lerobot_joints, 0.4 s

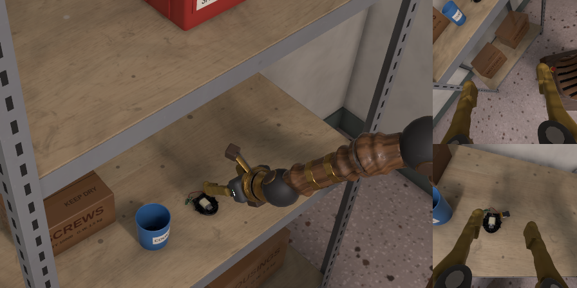R joints 153 -8 -9 113 103 25 118, 520 -380 780, 47 -59 -66, -78 -62 0, 70. L joints 130 54 59 126 122 33 -32, 405 86 782, 21 -70 -68, -98 -11 -18, 100. Torso joints 85. Camera 567 597 1953, -1 -68 -74, -100 -4 6
{"right_j1.pos": 153.0, "right_j2.pos": -8.1, "right_j3.pos": -9.3, "right_j4.pos": 112.7, "right_j5.pos": 103.4, "right_j6.pos": 25.0, "right_j7.pos": 118.3, "right_grip.pos": 70, "left_j1.pos": 129.8, "left_j2.pos": 54.2, "left_j3.pos": 58.9, "left_j4.pos": 126.0, "left_j5.pos": 121.9, "left_j6.pos": 32.9, "left_j7.pos": -32.2, "left_grip.pos": 100, "t1.pos": 84.6}

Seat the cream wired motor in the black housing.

{"done": true}
